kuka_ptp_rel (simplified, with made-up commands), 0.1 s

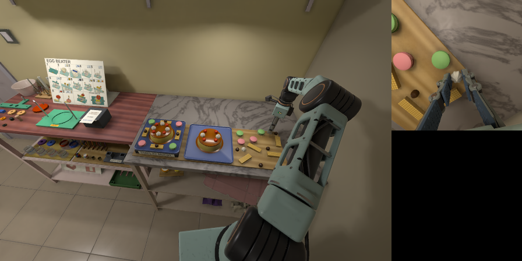R joints 45 65 25 56 -25 64 -73, 577 -367 52, 0 0 -100, 78 -63 0, 25. Torso joints 378. Base. Camera 0 127 695, 69 -7 -72, -10 -99 0

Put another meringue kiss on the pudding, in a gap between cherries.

PTP_REL {A1 0.24, A2 -1.81, A3 1.77, A4 2.82, A5 -1.28, A6 -0.28, A7 1.23}
GRIP(24.8)
